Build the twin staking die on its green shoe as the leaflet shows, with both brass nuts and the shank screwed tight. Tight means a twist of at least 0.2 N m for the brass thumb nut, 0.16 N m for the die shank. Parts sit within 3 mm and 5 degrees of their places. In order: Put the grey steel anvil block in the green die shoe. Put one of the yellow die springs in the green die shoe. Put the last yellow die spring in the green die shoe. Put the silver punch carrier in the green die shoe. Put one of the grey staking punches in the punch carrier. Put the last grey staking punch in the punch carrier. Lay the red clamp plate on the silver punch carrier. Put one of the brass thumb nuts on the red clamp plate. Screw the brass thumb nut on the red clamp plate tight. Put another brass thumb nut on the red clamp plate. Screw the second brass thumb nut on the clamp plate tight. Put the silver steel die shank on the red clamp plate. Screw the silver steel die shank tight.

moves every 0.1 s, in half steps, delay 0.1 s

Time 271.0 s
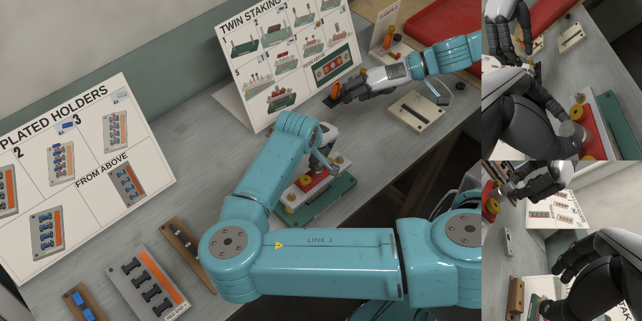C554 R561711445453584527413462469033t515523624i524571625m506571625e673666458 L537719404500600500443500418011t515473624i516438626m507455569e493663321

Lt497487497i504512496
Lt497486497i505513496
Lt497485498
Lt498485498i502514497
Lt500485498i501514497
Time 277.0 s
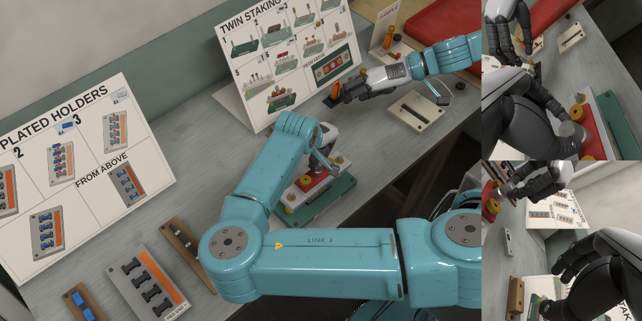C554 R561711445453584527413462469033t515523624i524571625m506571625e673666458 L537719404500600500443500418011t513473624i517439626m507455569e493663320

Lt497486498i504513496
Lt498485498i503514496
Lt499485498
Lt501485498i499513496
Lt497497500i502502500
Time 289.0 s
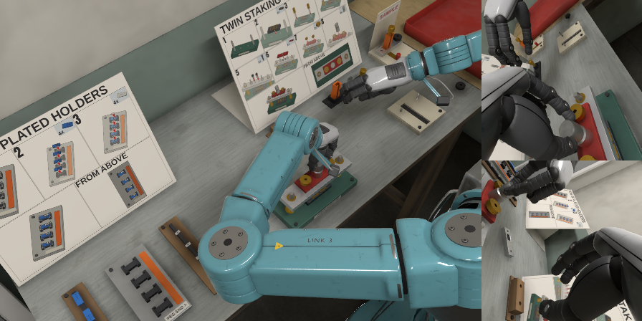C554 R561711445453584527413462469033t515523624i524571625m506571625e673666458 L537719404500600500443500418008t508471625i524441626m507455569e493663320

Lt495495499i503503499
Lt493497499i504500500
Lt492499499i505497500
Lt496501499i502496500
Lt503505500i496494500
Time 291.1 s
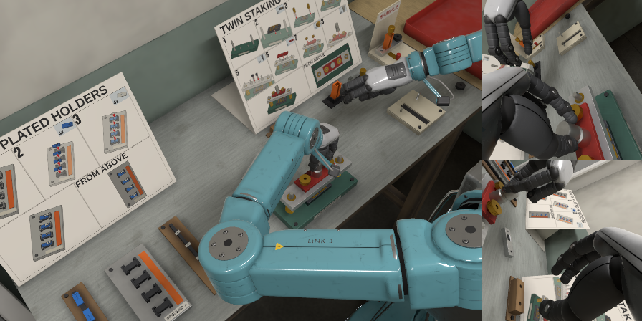C554 R561711445453584527413462469033t515523624i524571625m506571625e673666458 L538719404500600499443500418004t509470625i525446625m507455569e493663320

Lt495496499i503499500
Lt491500499i506494501
Lt491501498i504493501
Lt498504499i499492501
Lt508507499i492492500
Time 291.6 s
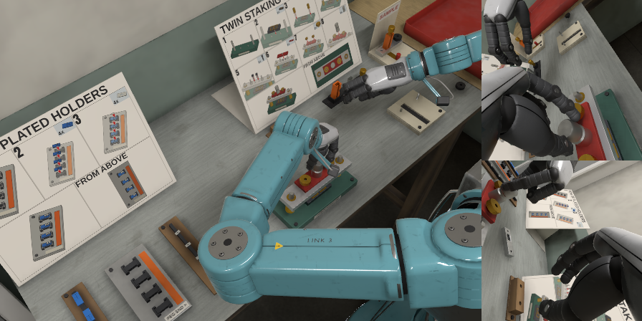C554 R561711445453584527413462469033t515523624i524571625m506571625e673666458 L537719404500600500443500418005t501470625i530443625m507455569e493663321

Lt513507500i487493500
Lt499500500i501500500
Lt500499500i499499500m500501502
Lt505499500i494496500m500501505
Lt509500500i491495500
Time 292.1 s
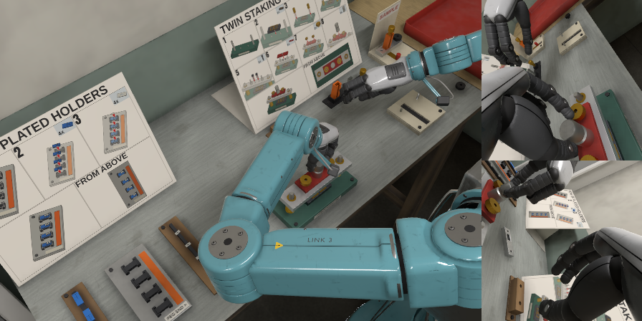C554 R561711445453584527413462469033t515523624i524571625m506571625e673666458 L537719404500600500443500418013t506475625i525436626m507455569e493663321

Lt507501500i495496500
Lt503504500i499493501m499500505
Lt501515502i501486502m499496523
Lt500526501i504472501m498473544
Lt501529499i507470498m499449545
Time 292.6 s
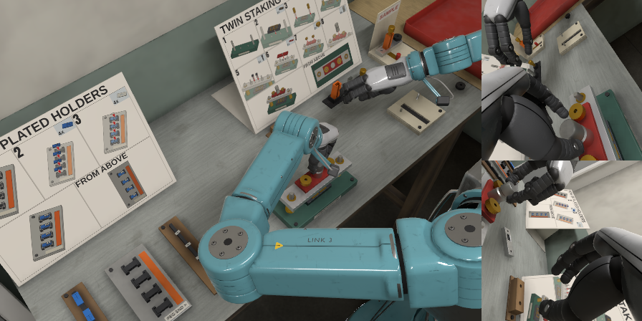C554 R561711445453584527413462469033t515523624i524571625m506571625e673666458 L537719404500600500443500418023t515479625i517426627m506457581e493663321

Lt501521497i506478496m500443528
Lt500514497i504489497m503461509
Lm502481500
hold
Lt500495501i500502501m500502500
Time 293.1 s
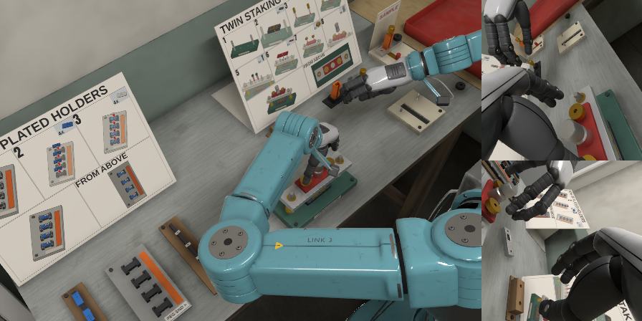C554 R561711445453584527413462469033t515523624i524571625m506571625e673666458 L537719404500600500443500418096t515511623i524396625m506396626e493663321

L497498499t500488501i500509501m500509500
L495496498t500487501i500511501m500512500
Lt500488500i500512500m500511500
L499498498t500489500i500510500m500512500
L500500500t500488500i500511500m500512500
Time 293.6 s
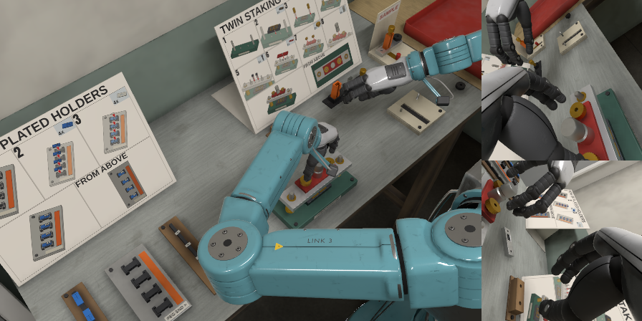C554 R561711445453584527413462469033t515523624i524571625m506571625e673666458 L537718404500600500443500418077t515498625i524406626m506406625e493663320

L500502500t500487500i500511500m500512500
L500504500t500488500i500510500m500512500
L500506500t500490500i500511500m500512500
L500506500t500502500i500501500m500501500
Lt500495499i500504499m500503499
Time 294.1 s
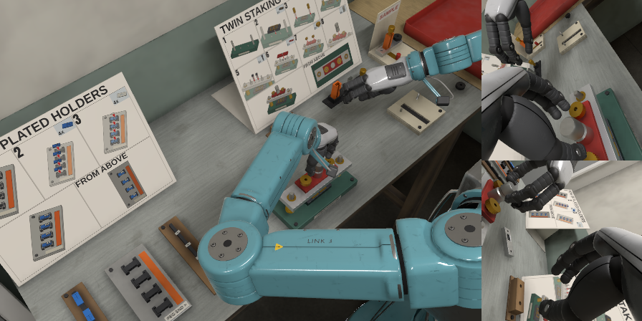C554 R561711445453584527413462469033t515523624i524571625m506571625e673666458 L537719404500600500443500418042t515481625i524423626m506424625e493663320

Lt500498500i500505500m500504500
Li500506500m500505500
Lt500497500i500504500m500504500
Lt501493499i500503499m500503499
L500498500t500496500i500505500m500504500
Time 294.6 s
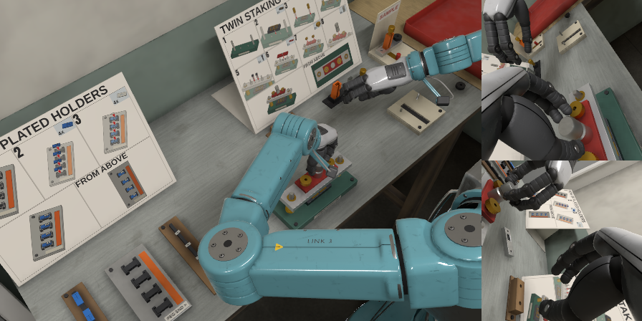C554 R561711445453584527413462469033t515523624i524571625m506571625e673666458 L537720404500600500443500418034t515478624i524429626m506429625e493663320

Lt500496500m500504500
Lt500498500i500504500m500504500
Lt500496500i500505500m500505500
Li500505500m500504500
Lt500496500i500502500m500504500
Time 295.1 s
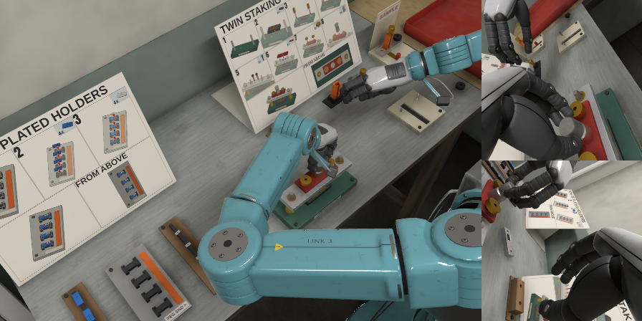C554 R561711445453584527413462469033t515523624i524571625m506571625e673666458 L537719404500600500443500418022t515472624i524435625m506435625e493663320

Lt500499500m501500500
Lt501488497i499507498m500505498
Lt502477492i498513496m499510496
Lt502479492i498512496
L500502500t502479493i498512496m500510496
hold
Lm500509496
L500502500
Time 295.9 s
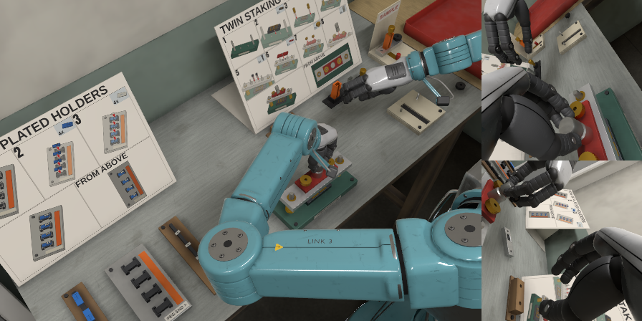C554 R561711445453584527413462469033t515523624i524571625m506571625e673666458 L537719404500600500443500418016t515469624i524437625m506438625e493663320

hold
hold
Lt502476492i498513496m500510496
Lt502473490i498515495m500512495
Lt503470488i497516494m499513494
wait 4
L499502503500516500500
L498502501500530500500
L501502502500536500500
L501502502500536500500
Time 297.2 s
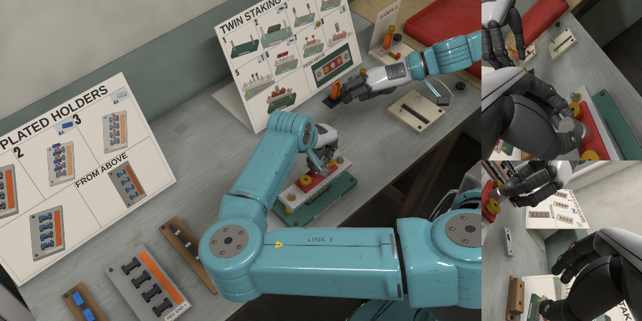C554 R561711445453584527413462469033t515523624i524571625m506571625e673666458 L537719404500600500433500426016t517469624i523437625m505439624e493663321

L502502499500536500500
L502502499500538500500t499471488i498517494m501511495
L502502499500538500500
L502502499500534500500t496471488i499518494
L503502497500522500500
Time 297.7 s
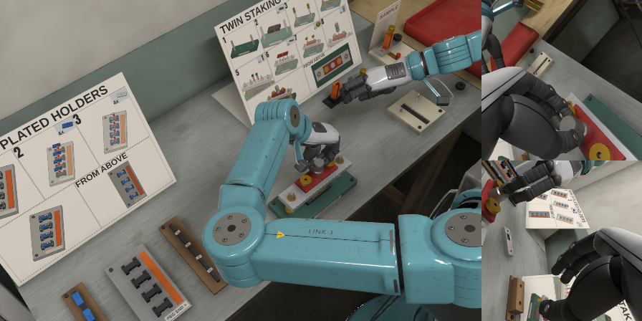C554 R561711445453584527413462469033t515523624i524571625m506571625e673666458 L536719404500600500413500451015t521469624i523436626m506440624e495664327

hold
L503502497497504499500t494472488
hold
hold
L502502495500518500500t493471488m500510495
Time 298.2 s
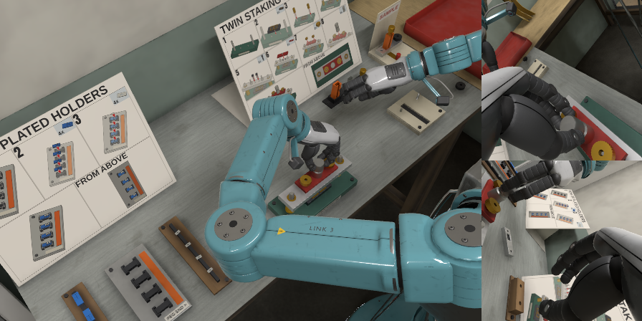C554 R561711445453584527413462469033t515523624i524571625m506571625e673666458 L536719405500600500410500457015t521469624i525436626m506440624e495664329

L502502495500532500500
L501502497498526501500
L501502497498512501500t491472488
hold
hold
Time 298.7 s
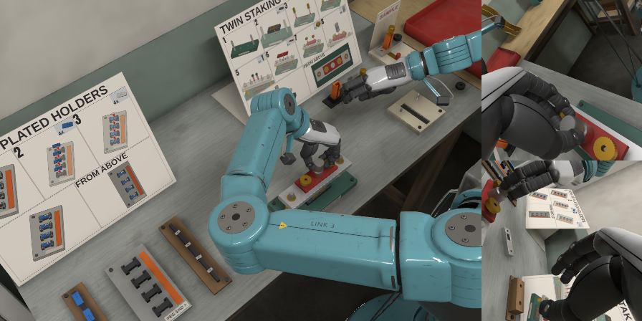C554 R561711445453584527413462469033t515523624i524571625m506571625e673666458 L537719404500600501405500470015t521468624i525436626m506440624e496665332

L500502496498520501500
L500502496498534501500e509494529
L501502497498526501500t490472488
hold
hold
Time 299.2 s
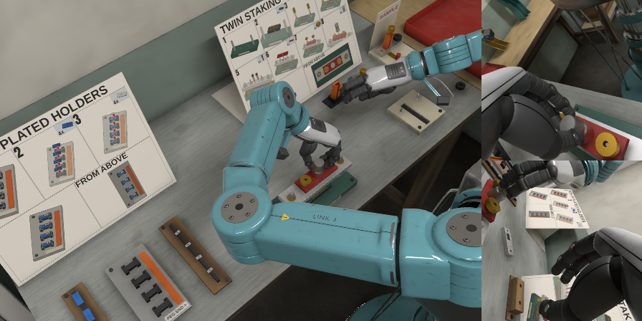C554 R561711445453584527413462469033t515523624i524571625m506571625e673666458 L537719405500600500401500484015t521468624i525436626m505440624e497664335

Lt488472488
hold
Lt495486495i498509497m500505498
L500500496t501500500i500501500m500501500
Lt500501500i500499500m500499500
Lt500502500i500499500m500498500
Lt499502500i500498500m500497500
Lt499502500i500497500m500497500
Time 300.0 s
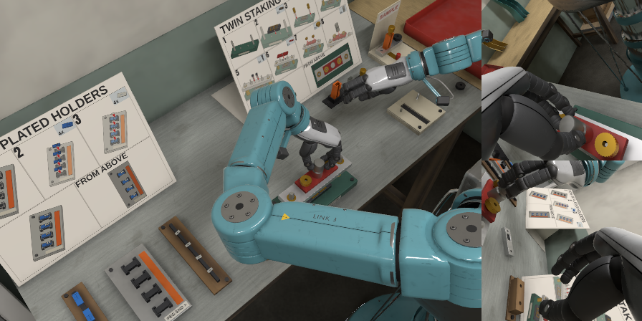C554 R561711445453584527413462469033t515523624i524571625m506571625e673666458 L537719404500600500401500485019t521471624i525434626m505438625e497664336

Lt497507500i499493499m501490500
Lt496504500i499497499m501492500
L500484500t496505500i499497499m501493500
L497462499t497508500i499494500m501492500
L482438485506510504500t498513500i500488500m500489500
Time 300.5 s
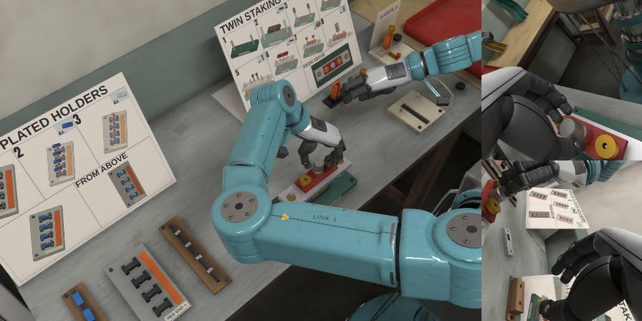C554 R561711445453584527413462469033t515523624i524571625m506571625e673666458 L537717404500600500401500486032t517476624i524429625m506428625e497663336

L461422463518526513500t498513500i500488500m500488500
L442412447525542523500t499509500i500492500
L434408437529552532500e473440433
L435414439529556538500e479440433
L442426442527556543500
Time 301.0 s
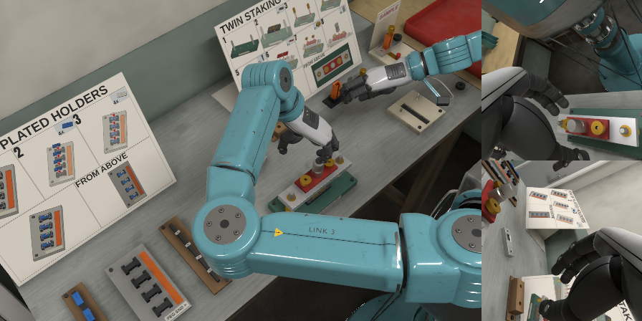C554 R561711445453584527413462469033t515523624i524571625m506571625e673666458 L523696393484596522403481516059t515490624i524416625m506416625e492652324

L453446453522550541500
L466466466517538534500
L479482482510524522500
L491492493504510511500
hold
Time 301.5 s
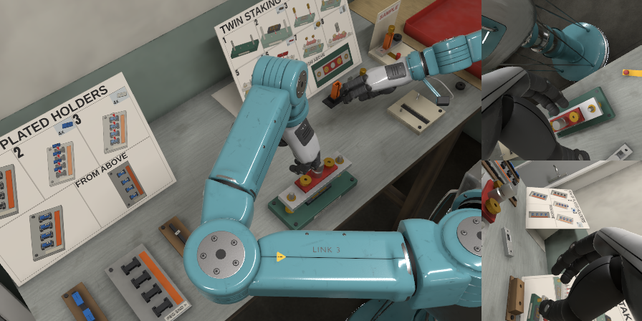C554 R561711445453584527413462469033t515523624i524571625m506571625e673666458 L514684385470584545423451541059t515491624i524416625m506416625e490644311

hold
hold
hold
hold
hold
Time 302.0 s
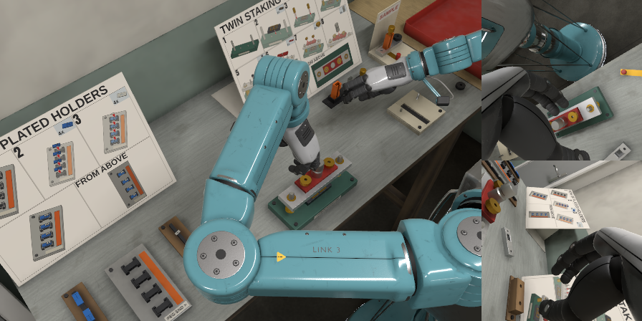C554 R561711445453584527413462469033t515523624i524571625m506571625e673666458 L514684385469584545423450541059t515491624i524416625m506416625e490644311

hold
hold
hold
hold
hold
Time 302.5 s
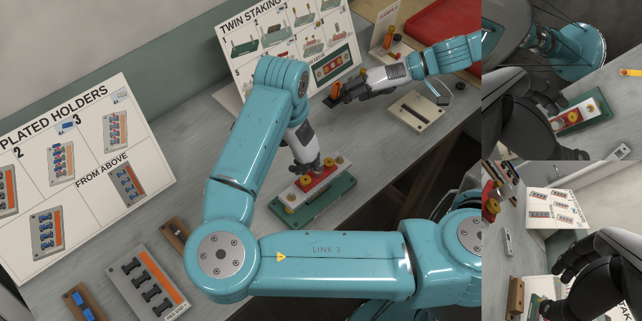C554 R561711445453584527413462469033t515523624i524571625m506571625e673666458 L514684385469584545423450541059t515491624i524416625m506416625e490644311

done
